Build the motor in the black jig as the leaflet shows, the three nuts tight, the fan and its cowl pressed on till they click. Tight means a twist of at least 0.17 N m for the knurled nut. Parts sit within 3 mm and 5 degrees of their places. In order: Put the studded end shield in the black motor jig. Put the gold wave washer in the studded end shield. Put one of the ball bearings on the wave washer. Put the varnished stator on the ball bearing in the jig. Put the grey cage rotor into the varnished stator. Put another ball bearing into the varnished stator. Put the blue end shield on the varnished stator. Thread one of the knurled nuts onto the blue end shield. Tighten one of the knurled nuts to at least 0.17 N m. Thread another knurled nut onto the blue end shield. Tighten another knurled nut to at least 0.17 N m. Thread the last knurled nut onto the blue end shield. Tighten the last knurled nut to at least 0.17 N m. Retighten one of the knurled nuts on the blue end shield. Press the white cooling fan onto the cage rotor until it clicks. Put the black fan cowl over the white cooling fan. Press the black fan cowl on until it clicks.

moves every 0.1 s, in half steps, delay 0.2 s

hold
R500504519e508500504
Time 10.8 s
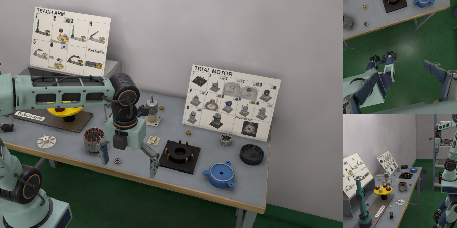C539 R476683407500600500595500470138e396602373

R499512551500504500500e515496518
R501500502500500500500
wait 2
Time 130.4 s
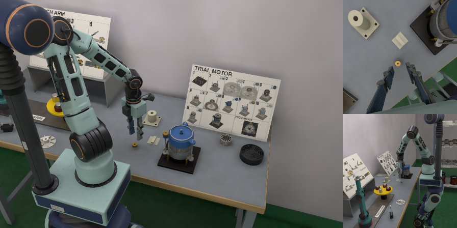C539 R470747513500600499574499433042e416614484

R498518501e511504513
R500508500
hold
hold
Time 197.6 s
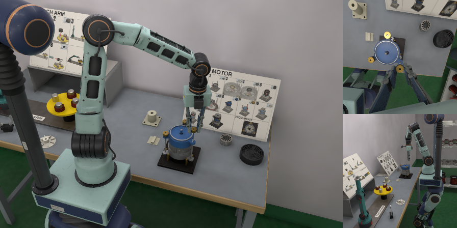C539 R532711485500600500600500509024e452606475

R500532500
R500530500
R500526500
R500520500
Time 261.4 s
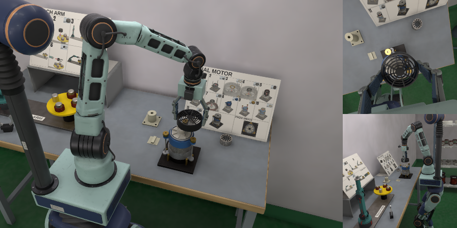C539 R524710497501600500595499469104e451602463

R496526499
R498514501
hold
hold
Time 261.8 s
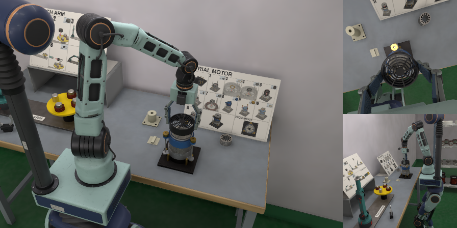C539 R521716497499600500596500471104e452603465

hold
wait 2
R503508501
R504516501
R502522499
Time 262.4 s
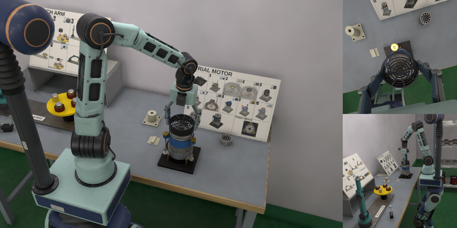C539 R521717497500600500596500471104e452603465

R500524500502500499500
R500524500e500508519
R500522500e500508519
hold
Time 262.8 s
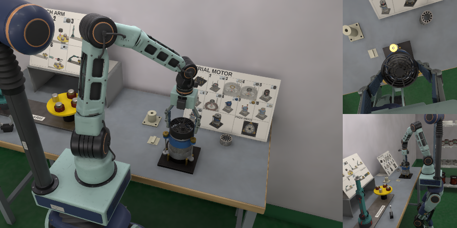C539 R521722497500600500596500471104e453604469

R502502499
hold
hold
R502502499500500500515
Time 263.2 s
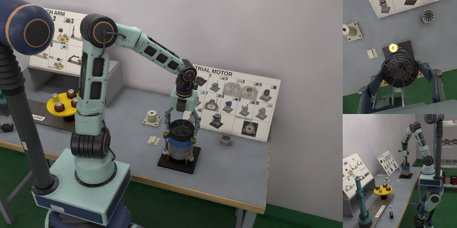C539 R521723497500600500596500471104e453605470

hold
hold
hold
hold
hold
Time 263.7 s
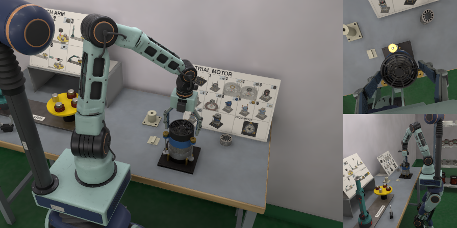C539 R521724497500600500596500471119e453605471

R498484501
R498454501
R500450500
R500474500
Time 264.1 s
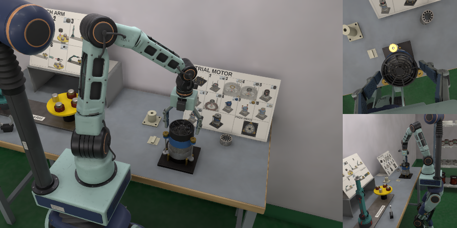C539 R521719497500600500596500471119e452603467

hold
hold
hold
hold
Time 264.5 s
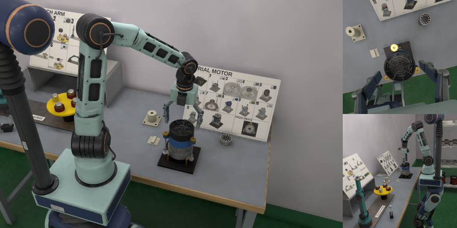C539 R521716497500600500596500471119e451603465

R500500500500500500465
hold
hold
hold
hold
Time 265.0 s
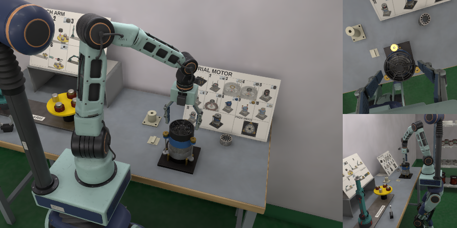C539 R521716497500600500596500471101e451603465

hold
R500502500
R500506500
R500512500
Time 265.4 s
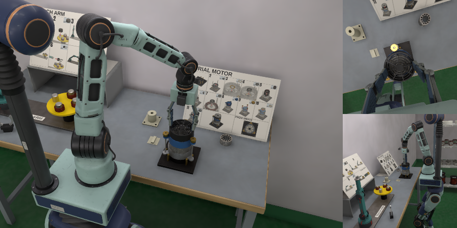C539 R521716497500600500596500471084e451603465

R500514500
R500518500
R500524500
R500526500
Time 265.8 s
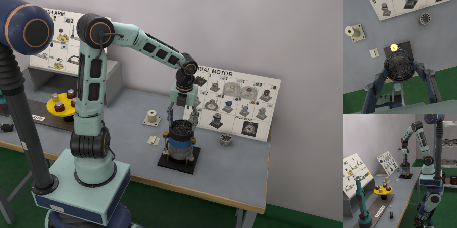C539 R521717497500600501596500471086e452603466

R500528500
R500530500
hold
R500522500
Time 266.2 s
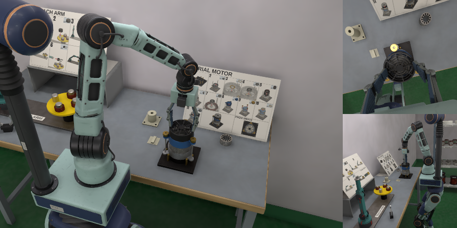C539 R521717497499600501596501471088e452603467

R500510500
R500502500
R500494500
R500492500
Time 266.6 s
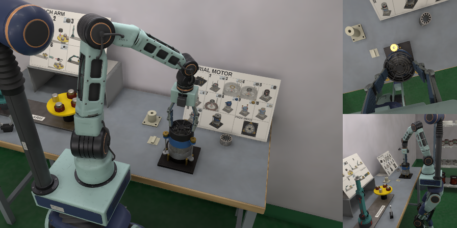C539 R521717497499600500596501471085e452603466

hold
R500498500500500500535
hold
hold
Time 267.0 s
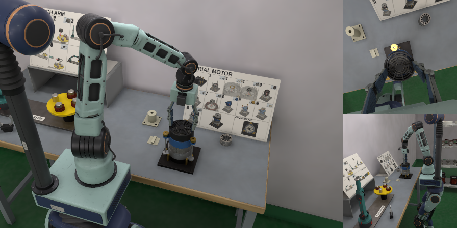C539 R521716497500600500596500471087e451603465

hold
hold
hold
R500512500
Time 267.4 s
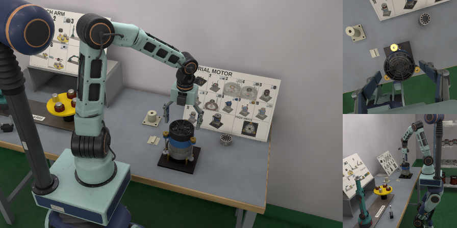C539 R521716497500600500596500471119e451603465

R500536500
R501542502
R500526500
R500510500
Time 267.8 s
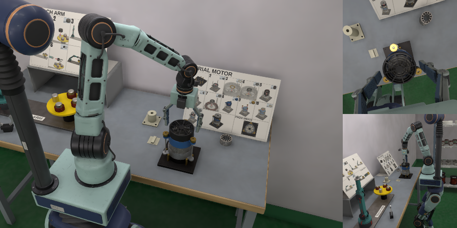C539 R521722497500600500596500471119e453604469

R500504500
hold
hold
R500500500500500500474
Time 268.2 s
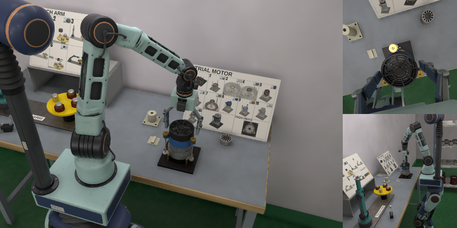C539 R521723497500600500596500471119e453604470

hold
R500500500
hold
hold
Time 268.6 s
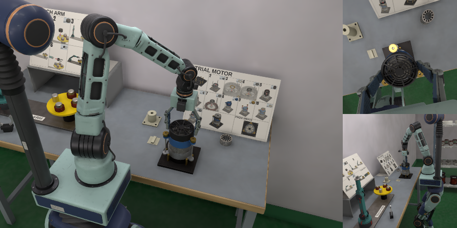C539 R521723497499600500596501471105e453604470

R502500499
R502500499499500498490
R502498499
hold
R502496499
R502494499
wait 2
R502494499499500498515
hold
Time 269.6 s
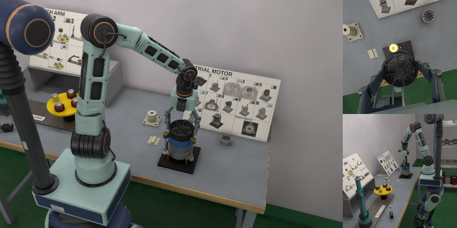C539 R521723497499600500596501471104e453604470

hold
hold
hold
hold
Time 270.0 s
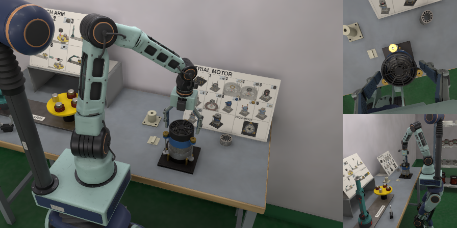C539 R521722497500600500596500471119e453604469

R500490500
R500472500
R500446500500500500511
R499422498
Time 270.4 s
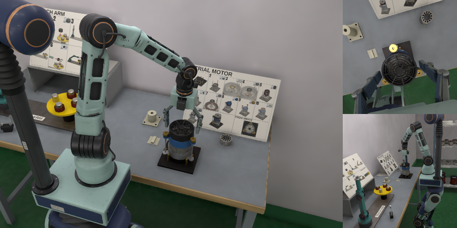C539 R521719497500600500596500471119e452603467

R500412500501500502519
R500416500
R500434500
R500454500
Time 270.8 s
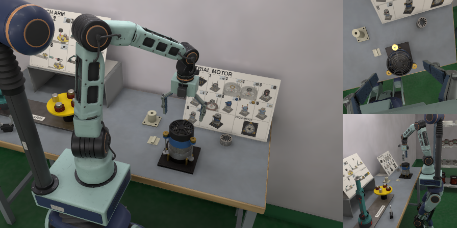C539 R521702497500600501596500471138e450600456

R498474501
R498488501
R500496500
hold
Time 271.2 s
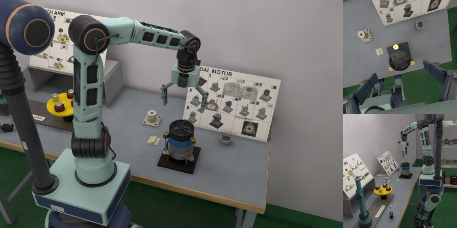C539 R521695497500600500596500471138e450600452

hold
hold
hold
hold
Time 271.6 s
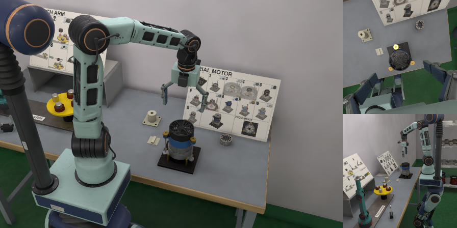C539 R521695497500600500596500471138e450600452

hold
hold
hold
hold
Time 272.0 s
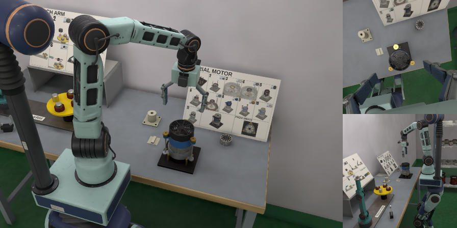C539 R521695497500600500596500471138e450600452

hold
hold
hold
hold
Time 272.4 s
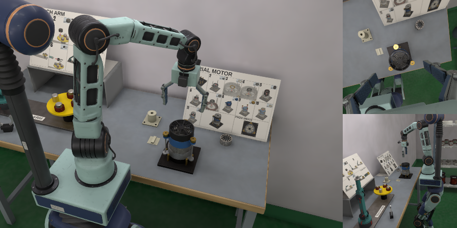C539 R521695497500600500596500471138e450600452

done
